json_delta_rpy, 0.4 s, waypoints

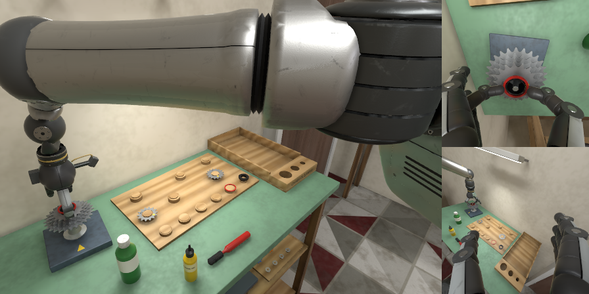R 512 -111 537, 51 81 -28, 85 -43 31, 126, tips 0 -75 145, 23 74 147, 0 74 147, -23 74 147. L 484 670 125, 0 7 -100, -92 -38 -2, 35, tips 0 28 129, 23 -82 143, 0 -25 130, -23 -86 142. Base. Camera -116 427 603, 84 -24 -49, -27 -96 2

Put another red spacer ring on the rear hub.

{"right": {"position": {"x": 0.4, "y": -0.7, "z": -0.3}, "rotation": {"roll": 0.1, "pitch": 0.0, "yaw": 0.0}}, "left": {"position": {"x": 0.0, "y": 0.0, "z": -2.0}, "rotation": {"roll": -3.3, "pitch": -1.4, "yaw": 0.1}, "grip": 0.16, "thumb": {"thumb_x": 0.0, "thumb_y": -3.7, "thumb_z": -1.6}, "index": {"index_x": 0.0, "index_y": 0.1, "index_z": 0.1}, "middle": {"middle_x": 0.0, "middle_y": 5.8, "middle_z": -2.7}, "ring": {"ring_x": 0.0, "ring_y": -4.5, "ring_z": -3.2}}, "base": {"forward": -0.1, "left": -0.4, "turn_left": 0.0}}
